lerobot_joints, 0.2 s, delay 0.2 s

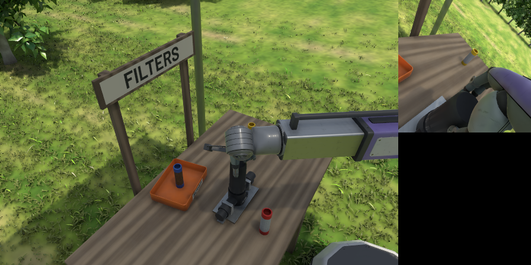R joints -30 92 170 -35 -104 107, 646 221 1026, 1 1 -100, 14 -99 -1, 50, tips 15 15 122, 25 80 123, 6 79 123, -8 28 65, -17 31 56. Torso joints 703. Base. Camera 444 841 1688, 38 -69 -62, -89 -44 -5
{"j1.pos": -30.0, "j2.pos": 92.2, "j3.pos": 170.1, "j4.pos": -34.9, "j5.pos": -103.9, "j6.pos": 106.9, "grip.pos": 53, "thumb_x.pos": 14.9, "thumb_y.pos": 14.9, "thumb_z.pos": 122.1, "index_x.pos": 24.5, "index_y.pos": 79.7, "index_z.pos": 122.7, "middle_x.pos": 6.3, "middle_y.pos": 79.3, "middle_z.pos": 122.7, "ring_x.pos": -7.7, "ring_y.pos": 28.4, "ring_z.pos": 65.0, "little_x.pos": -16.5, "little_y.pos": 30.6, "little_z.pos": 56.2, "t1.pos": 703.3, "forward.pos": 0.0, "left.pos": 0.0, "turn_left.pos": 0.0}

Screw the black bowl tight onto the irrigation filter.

{"j1.pos": -29.1, "j2.pos": 92.0, "j3.pos": 200.9, "j4.pos": -31.5, "j5.pos": -112.5, "j6.pos": 119.6, "grip.pos": 57, "thumb_x.pos": 15.3, "thumb_y.pos": 12.6, "thumb_z.pos": 122.2, "index_x.pos": 24.6, "index_y.pos": 82.0, "index_z.pos": 122.7, "middle_x.pos": 6.3, "middle_y.pos": 81.8, "middle_z.pos": 122.8, "ring_x.pos": -7.8, "ring_y.pos": 28.4, "ring_z.pos": 65.7, "little_x.pos": -15.9, "little_y.pos": 30.6, "little_z.pos": 56.5, "t1.pos": 703.3, "forward.pos": 0.3, "left.pos": 0.2, "turn_left.pos": 0.0}
